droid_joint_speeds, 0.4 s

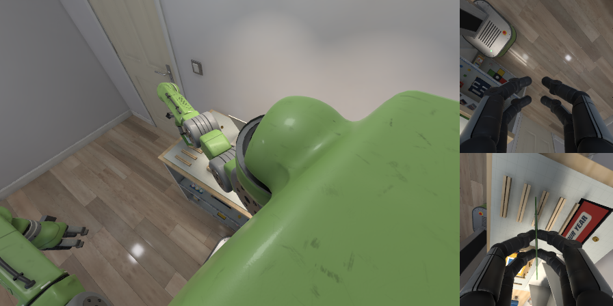R joints 19 44 36 12 37 -126 91, 598 -411 171, -19 -6 -98, 39 -92 -2, 0, tips 18 -6 146, 18 6 146, -18 6 146, -18 -6 146. L joints 0 -3 80 34 56 -143 -81, 544 199 208, 0 0 -100, 73 68 0, 15, tips 19 16 146, 18 -15 146, -18 -16 147, -18 16 147. Torso joints 824. Base. Head -54 54. Camera 79 -61 811, 34 -47 -81, -81 -58 0

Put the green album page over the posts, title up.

[-0.18, 0.15, -0.13, -0.12, -0.21, -0.37, -0.48, 1.00, 0.000, 0.000, 0.000, 0.000, 0.000, 0.000, 0.000, 0.000, 0.000, 0.000, 0.000, 0.000, 0.00, 0.00, 0.00, 0.00, 0.00, 0.00, 0.00, 0.88, 0.000, 0.000, 0.000, 0.000, 0.000, 0.000, 0.000, 0.000, 0.000, 0.000, 0.000, 0.000, 0.000, 0.000, 0.000, 0.000, 0.00, 0.00]
